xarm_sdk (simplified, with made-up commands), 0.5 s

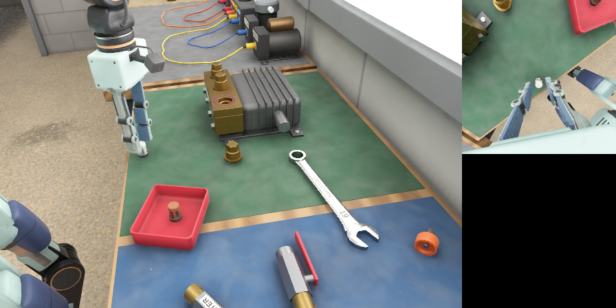R 336 -57 895, 0 0 -100, -73 -68 0, 34. Base. Camera 200 -681 1275, 39 71 -58, 86 -51 -6
arm.set_servo_cartesian([336.3, -57.4, 894.9, 179.9, 0.1, -47.1])
arm.set_gripper_position(211)
base.move(0.0, 0.0, 0.0)

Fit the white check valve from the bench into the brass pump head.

arm.set_servo_cartesian([336.3, -57.4, 895.0, 179.9, 0.1, -47.1])
arm.set_gripper_position(63)
base.move(0.1, 0.0, 0.0)
